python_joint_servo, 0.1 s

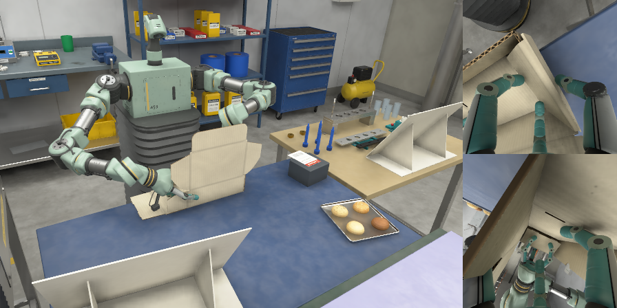R joints 63 42 -64 85 -80 67 12, 561 -87 48, 7 86 -50, -100 10 2, 78, tips 0 -48 147, 40 23 146, -41 24 147. L joints 92 24 -93 91 -122 106 123, 525 91 44, 0 0 -100, 2 100 0, 58, tips 0 36 147, 31 -19 147, -32 -19 147. Torso joints 295. Base. Camera 1528 -531 764, -75 47 -47, 51 86 4
right.servo_j([1.096, 0.725, -1.125, 1.481, -1.393, 1.165, 0.215])
right.gripper.move(0.078)
right.move_thumb(0.000, -0.048, 0.147)
right.move_index(0.040, 0.023, 0.146)
right.move_middle(-0.041, 0.024, 0.147)
left.servo_j([1.613, 0.413, -1.628, 1.591, -2.124, 1.849, 2.144])
left.gripper.move(0.058)
left.move_thumb(0.000, 0.036, 0.147)
left.move_index(0.031, -0.019, 0.147)
left.move_middle(-0.032, -0.019, 0.147)
torso.move(0.295)
base.move(0.000, 0.000, 0.000)

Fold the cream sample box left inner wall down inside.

right.servo_j([1.064, 0.722, -1.126, 1.471, -1.392, 1.149, 0.181])
right.gripper.move(0.107)
right.move_thumb(0.000, -0.044, 0.146)
right.move_index(0.086, 0.032, 0.136)
left.servo_j([1.598, 0.425, -1.633, 1.594, -2.132, 1.837, 2.142])
left.gripper.move(0.046)
left.move_thumb(0.000, 0.042, 0.146)
left.move_index(0.021, -0.012, 0.147)
left.move_middle(-0.021, -0.012, 0.147)
